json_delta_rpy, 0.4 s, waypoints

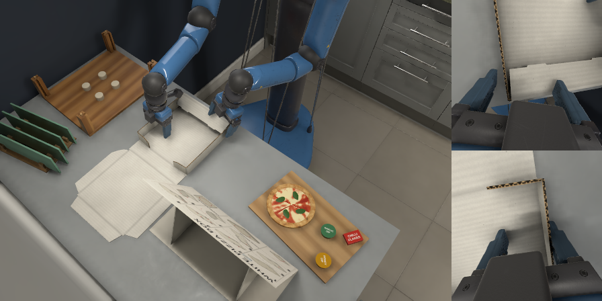R 603 -97 17, 6 -6 -100, 0 -100 6, 66. L 465 76 55, 15 -25 -96, -22 -95 22, 93. Base. Camera 1081 636 1109, -42 -37 -83, -65 76 -1

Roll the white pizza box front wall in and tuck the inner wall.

{"right": {"position": {"x": 0.0, "y": 0.0, "z": 40.0}, "rotation": {"roll": 0.2, "pitch": 0.6, "yaw": 0.9}, "grip": 0.57}, "left": {"position": {"x": 4.1, "y": -1.8, "z": -12.0}, "rotation": {"roll": 2.4, "pitch": -1.0, "yaw": 2.1}, "grip": 1.00}, "base": {"forward": -0.3, "left": 0.3, "turn_left": 0.0}}
